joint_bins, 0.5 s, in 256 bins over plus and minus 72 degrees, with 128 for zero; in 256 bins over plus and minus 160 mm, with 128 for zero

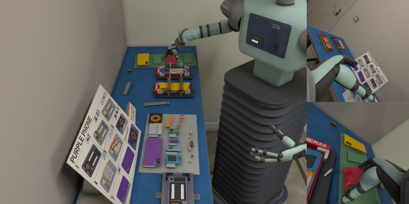R joints -48 31 37 103 41 -61 66, 45 -659 864, -1 0 -100, 27 -96 0, 58, tips 13 -9 104, 13 87 104, 6 36 62. L joints 9 90 -38 112 30 30 131, 417 291 1109, 17 -98 6, -95 -15 29, 81, tips 13 10 103, 18 -89 104, 3 -89 105. Torso joints 356. Base. Camera 984 622 1688, -42 -69 -59, -83 55 -5

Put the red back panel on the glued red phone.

108 165 106 96 206 195 22 186 128 128 128 128 128 128 128 128 128 128 128 128 128 128 128 128 255 128 128 128 128 128 128 128 128 128 129 128 128 128
